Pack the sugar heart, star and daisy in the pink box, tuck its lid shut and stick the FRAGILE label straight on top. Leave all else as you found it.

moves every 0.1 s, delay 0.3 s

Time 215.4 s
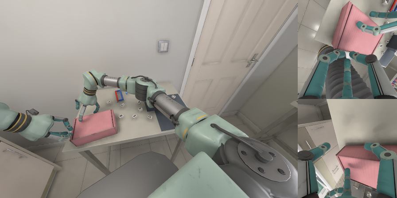C542 R402616347456587480584533457096t500444647i549528647m452528647e497565338 L407604308527591532520462590011t500513647i512493647m488493647e364551224

R528471494495513500500t500512500i490494500m510494500 L500497510494494498500t500491496i488507493m511506493
R542478488492520500500m510494500 L500497514492492497500t500487493i484509489m516509489
R556485483489526500500t500509500i490494500m510494500 L499497518491490496500t500492496i489506493m510506493
R565488479487530501500t500512500i490494500m510494500e571518521 L499498520491488496500t500499500i498501499m502501499
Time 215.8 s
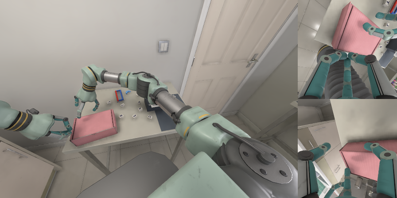C542 R406607346454587481581532451088t500448647i545526647m455526647e502561342 L407604309527592530517465592000t500508644i506496644m494496643e365551226

R572490476484533502500t500512500i489494500m510494500e577521516 L498498521490487496500t500505503i504498503m495497503
R576491474482534502500t500513500i489494500m510494500e580521510 L497498521490487496500t500503501i502500501m498499501
R577492478481535503500t500514500i489494500m511494500e581520503 L497497522489487496500t500501500i500501500
R578494484480535503500t500509500i489494500m511494500 L497497522489487496500t500501500i501500500m499499501
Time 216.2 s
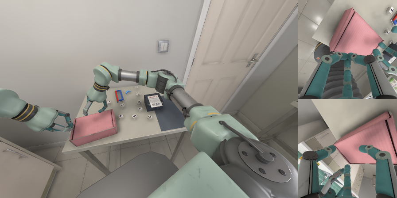C542 R426603340448584485558523422059t500463647i533519647m467519647e527565350 L406604316528593523502475597001t500509645i507496644m493496644e368550234

R577497496479534504500t500507500i495497500m505497500 L497497522489486496500t500494498i493503496m506503497
R577501508478533506500t500502499i498499499 L497498522490486496500t500488494i486507491m513507492
R577504518477532507500t500506498i494497498m505497498 L497498522490486496500t500486493i483509489m516509489
R577505523476532508500t500501500i498499500m502499500 L496498522490487496500t500494497i491505495m508504495
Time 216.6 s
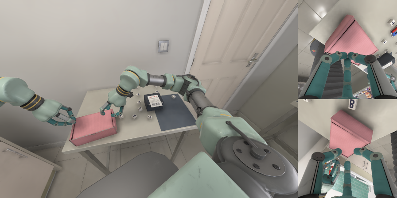C542 R453600335439579491520504402033t500476647i521512647m479512647e556572350 L404603323530594515486489598002t500510645i507497644m492496645e372548245

R577505524475531509500 L496498520490488497500t500501501i500500501m499500501
R577505524474530511500 L497498517491490497500t500503502i504498503m497499503
R573505522475527511500t500499500 L498498512494492498500t500501501i501499501m498499501
R566504521477524511500 Lt500501501i502499502m499499502
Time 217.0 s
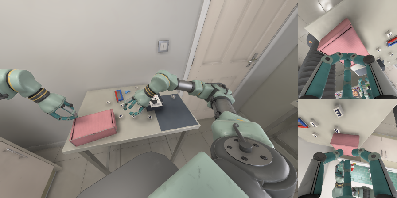C542 R479602343429570495482475405028t500479647i519511647m481511646e589576338 L402603331533594508469502595000t500508645i506497644m493496644e379547255

R559503518479521511500 L499499501499498500500t500496498i495503497m504502497
R552503517480519511500 Lt500500501i501500501m500499501
R549503516481517511500 Lm500500501
R546503516482515511500e515471480 Lt500501501
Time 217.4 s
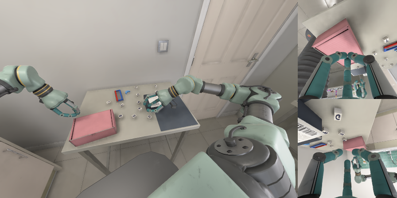C542 R505604352419558500459443428029t500478647i519511647m481511647e613563320 L401603335534594505463508592001t500508646i507496646m492496645e382547260

R550503516480515512500e511479482
R555503517477516515500e510487483
R555506518474517517500e506496490 L500498498
R541514518472517520500
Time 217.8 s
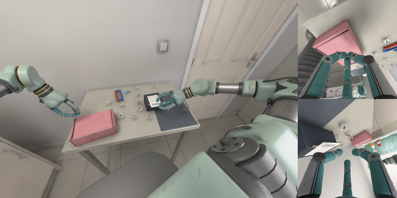C542 R522605359412548504456423453029t500478647i519511647m481511647e620549311 L401602335534594505463508592003t500509647i508496647m491495647e383546261

R520523515472515520500
R494530511476512517500
R478528507483508512500
R475518503491505507500
